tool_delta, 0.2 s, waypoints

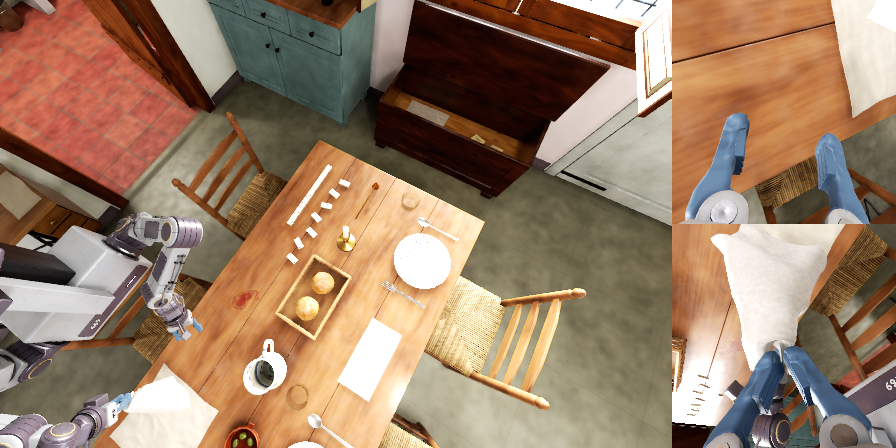R -609 838 -188, -4 97 24, -98 0 -18, 1. L -566 1031 -24, 1 88 -48, -89 -22 -41, 55. Base. Camera 1927, -4 94 34, 100 5 0

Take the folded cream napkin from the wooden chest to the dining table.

R497493500509500537499 L516483494485518523500
